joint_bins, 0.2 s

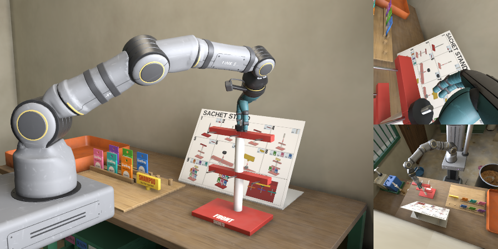R joints 53 54 44 52 0 69 -70, 571 -212 276, 0 0 -100, 75 66 0, 65, tips 13 0 105, 17 78 106, 3 78 105. Torso joints 591. Base. Camera -361 -738 481, 77 61 -19, 62 -78 1

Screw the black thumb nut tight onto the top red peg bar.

137 120 130 144 131 123 126 172 127 132 128 128 121 128 128 124 128 128 128 128 128
